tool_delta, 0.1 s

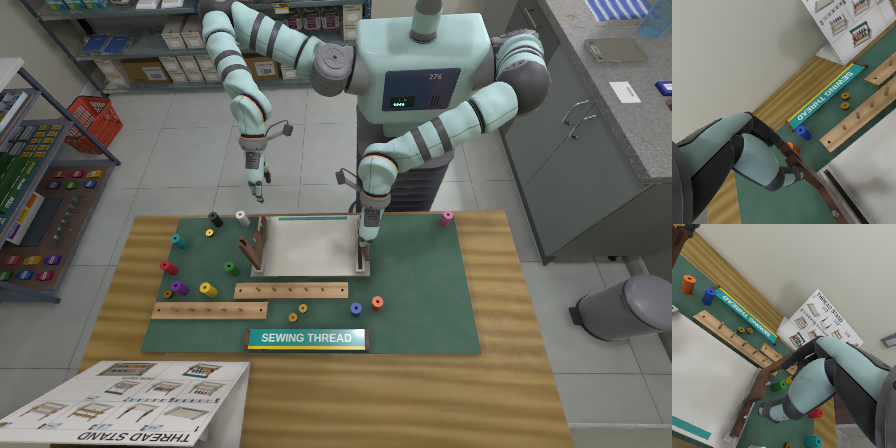R -219 646 457, 0 100 0, -17 0 -98, 34, tips 12 7 104, 12 71 105, 5 37 62. L 30 676 327, -11 98 15, 1 -15 99, 14, tips 13 -20 104, 13 -54 105, 5 -38 52. Base. Camera 913, -5 88 48, 100 5 0

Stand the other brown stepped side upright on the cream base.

R500500500500500500501t500500500i500500500m500500500 L499499500500504501487t503466485i507533483m500500500 B500500500
